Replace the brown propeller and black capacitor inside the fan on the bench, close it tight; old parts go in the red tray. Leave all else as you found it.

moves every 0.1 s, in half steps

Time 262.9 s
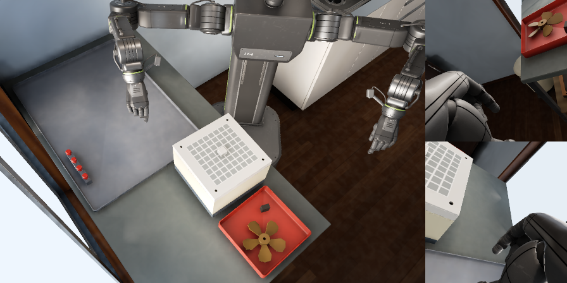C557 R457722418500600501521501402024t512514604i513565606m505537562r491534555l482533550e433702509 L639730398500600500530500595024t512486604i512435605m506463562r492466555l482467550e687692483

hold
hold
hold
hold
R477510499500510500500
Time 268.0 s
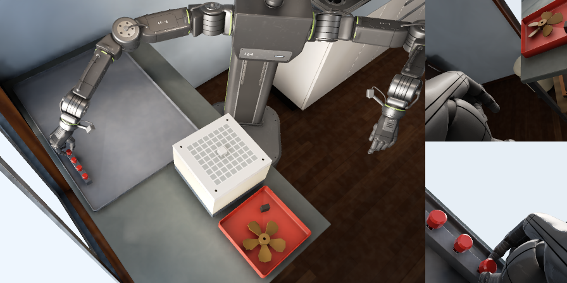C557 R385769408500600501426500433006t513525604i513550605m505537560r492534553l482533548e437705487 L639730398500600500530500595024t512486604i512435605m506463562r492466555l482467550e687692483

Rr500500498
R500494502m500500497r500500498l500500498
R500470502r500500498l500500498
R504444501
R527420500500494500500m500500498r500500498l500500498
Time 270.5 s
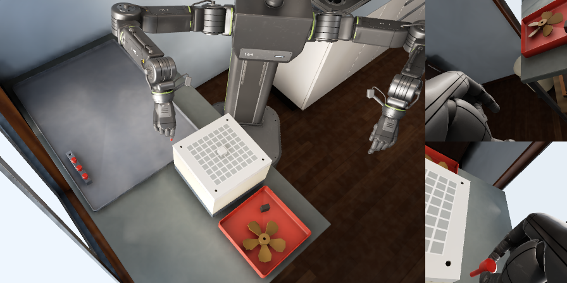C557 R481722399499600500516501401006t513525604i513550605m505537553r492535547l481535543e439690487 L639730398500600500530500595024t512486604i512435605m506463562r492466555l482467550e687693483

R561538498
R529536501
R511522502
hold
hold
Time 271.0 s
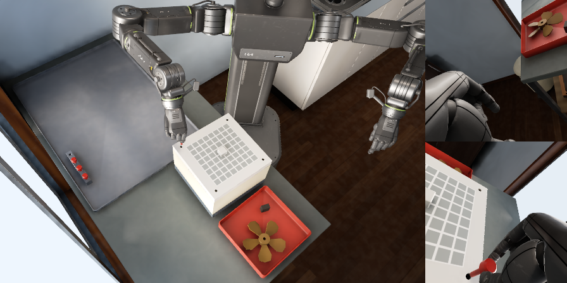C557 R487727399500600501521501402006t513525604i513550605m505537553r492535547l481535543e440690484 L639730398500600500530500595024t512486604i512435605m506463562r492466555l482467550e687693483

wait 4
R499500502
hold
hold
R499504504498500500500
R499510506
R499514504
R498514500
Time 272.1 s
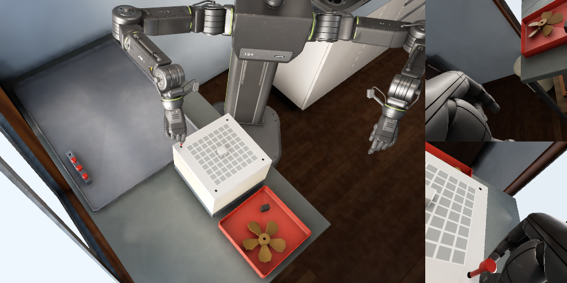C557 R486728399500600500521500402006t513525604i513550605m505537553r492535547l481535543e440691485 L639730398500600500530500595024t512486604i512435605m506463562r492466555l482467550e687693483

R498512499
R499510496
R500510498
R500510500
hold
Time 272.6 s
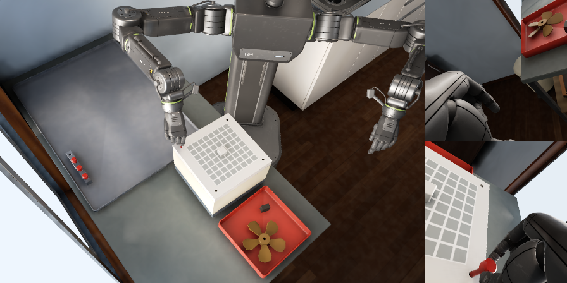C557 R486731398500600500521500402006t513525604i513550605m505537553r492535547l481535543e440692484 L639730398500600500530500595024t512486604i512435605m506463562r492466555l482467550e687693483

hold
hold
hold
R501506504t502517494i503483493r499501500
R501512504t502522492i504479490
R500518502i504478490
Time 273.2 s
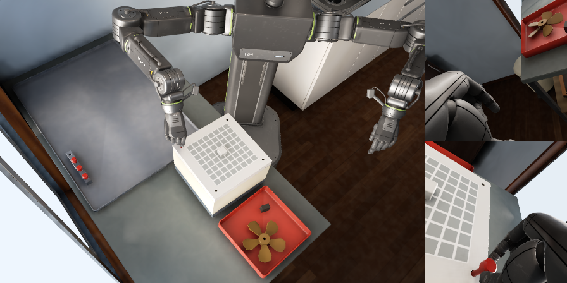C557 R486732399500600500521500402005t513525604i513550605m505537553r491536547l481535543e440692484 L639730398500600500530500595024t512486604i512435605m506463562r492466555l482467550e687693483

R499520502t502523492
R499520502t503523491
R499524502i503478490
hold
hold
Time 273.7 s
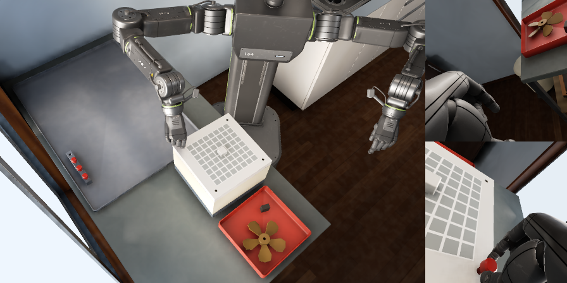C557 R486735399500600500521500402005t512526604i514550605m505537553r491536547l481535543e440693484 L639730398500600500530500595024t512486604i512435605m506463562r492466555l482467550e687693483

hold
R499506502t503516495i502482493
R499500502t501506499i501494498
R499494502t500499500i501500500
R499488502t500499500i501501500
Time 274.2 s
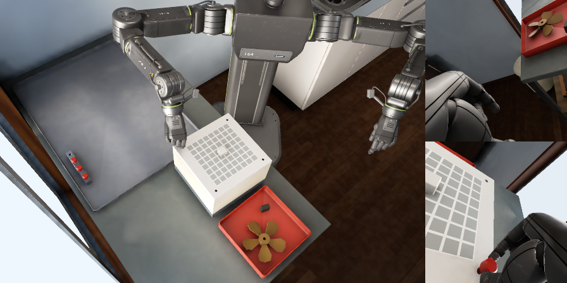C557 R486735399500600500521500402007t512525604i514551606m505537553r491536547l481535543e440693484 L639730398500600500530500595024t512486604i512435605m506463562r492466555l482467550e687693483

R499480502t500499500i500501500
R499474504t500498500i500502500
R498474519t500495500i500507500m500500501r500499501l500500501
R496482534t500494500i499509500m500498503r500500503
R495492538t501496500m500500505r500499505l501498504
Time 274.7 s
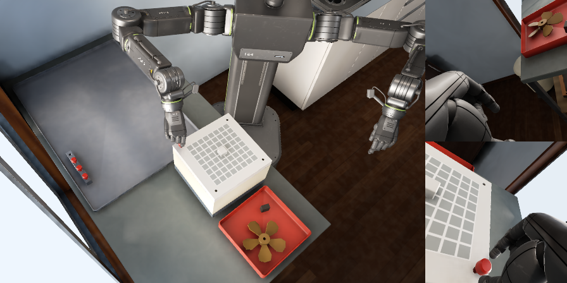C557 R486731401500600500521500402015t512520604i514558606m505537554r491535549l481535543e439693486 L639730398500600500530500595024t512486604i512435605m506463562r492466555l482467550e687693483

R493500532m500500505r500499503l501497504
R494510520m500500505r501498503l501498504e495502513
R498516511m500500504r501499503l500500503e497500507
R499522504m500500503
R499526502i500499500r500500502
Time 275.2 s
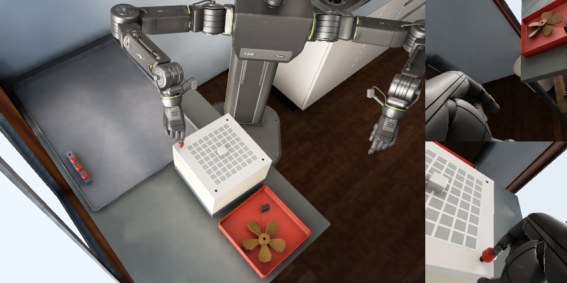C557 R485732404500600499521499402018t513518604i513562605m505536562r492534554l482533549e438694490 L639730398500600500530500595024t512486604i512435605m506463562r492466555l482467550e687692483

R497534503l500500501
R494538501i500499500
R494538501i500499500
hold
Ri500499500
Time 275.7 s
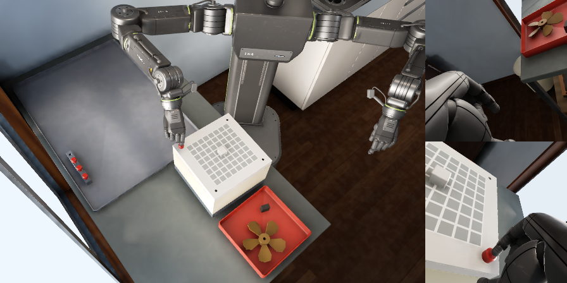C557 R485736404500600498521498402018t513518604i513561605m505536562r492534555l482533550e437695490 L639730398500600500530500595024t512486604i512435605m506463562r492466555l482467550e687692483

hold
hold
hold
R499506502t500496500i500503501
R499498504
R499484502i500504501
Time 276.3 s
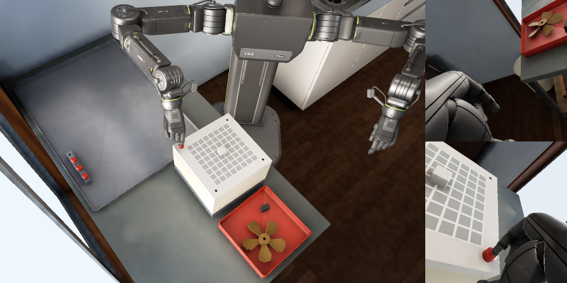C557 R485736405500600499521499402022t512515604i512563605m505536562r492534555l482533550e437695490 L639730398500600500530500595024t512486604i512435605m506463562r492466555l482467550e687692483

R494474501
R475468500500508500500
R447474502500516500500i500500499
R409486499500526500500i500499500
R380500497500534500500
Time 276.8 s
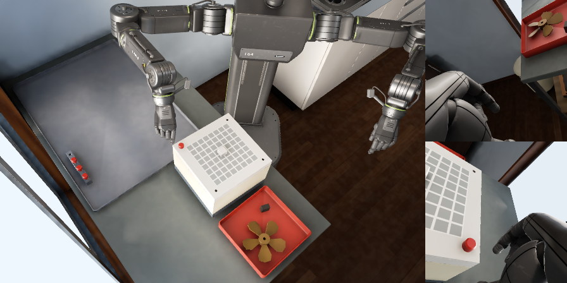C557 R476731404500600500512500401024t512514604i512565605m505536562r492534555l482533550e437695492 L639730398500600500530500595024t512486604i512435605m506463562r492466555l482467550e687693483

R370516495500540500500
R370528497500544502500
R370538497500546502500
R366546496500546502500
R361550495500548502500e497510515
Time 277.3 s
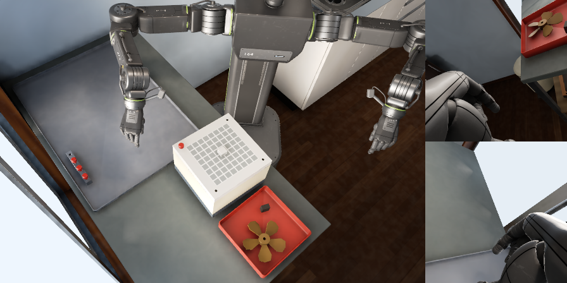C557 R450738403500600500482500402024t512514604i512565606m505536562r492534555l482533550e435700498 L639730398500600500530500595024t512486604i512435605m506463562r492466555l482467550e687692483

R359552496500546502500
R357552496500546502500
R357552496500546502500
R357552496499548502500
R357552496499548502500
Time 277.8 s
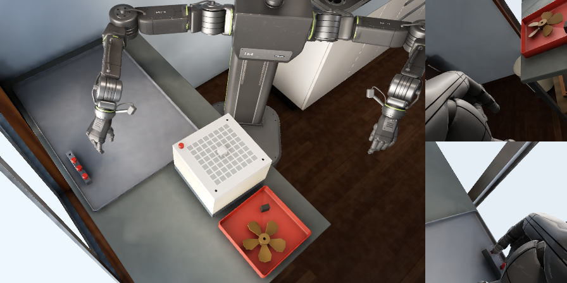C557 R422748402500600501452501412024t512514604i512565606m505536562r492534555l482533550e435701498 L639730398500600500530500595024t512486604i512435605m506463562r492466555l482467550e687692483

R357550496499546502500
R360550498500546502500e515498449
R370550497500544502500e518500436
R387552498499540502500e520506434
R418556499499528502500e519512442
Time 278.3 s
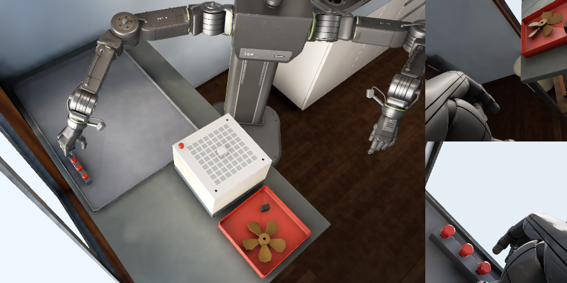C557 R396759401501600501429501430024t512514604i512565606m505536562r492534555l482533550e437701489 L639730398500600500530500595024t512486604i512435605m506463562r492466555l482467550e687692483

R451558499
R475546500
hold
hold
hold
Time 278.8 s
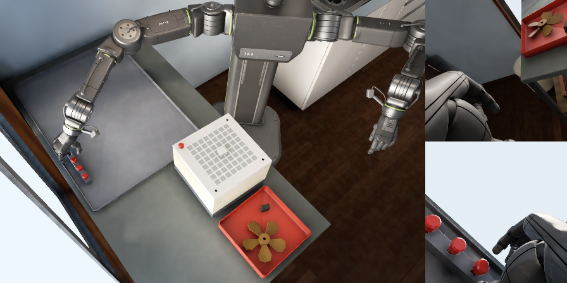C557 R391766401500600501426501433024t512514604i512565606m505536562r492534555l482533550e439704483 L639730398500600500530500595024t512486604i512435605m506463562r492466555l482467550e687692483

hold
hold
hold
R502498501
R504498501
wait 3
R500512500t500502500i500496499
